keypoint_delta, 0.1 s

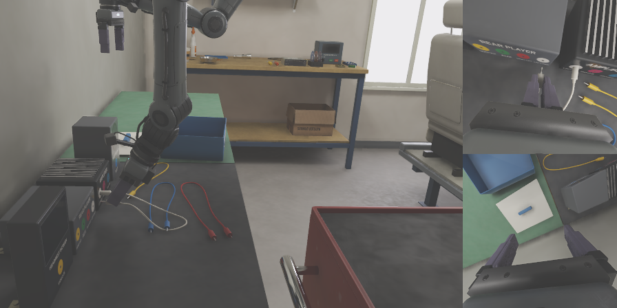R -394 136 1404, 0 100 0, -20 0 -98, 94. L -268 448 907, -54 84 -6, -10 0 99, 11. Base. Camera 511, 1 33 94, 100 -4 0

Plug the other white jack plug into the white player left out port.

R500500500 L493508498503501492500501514 B500500500
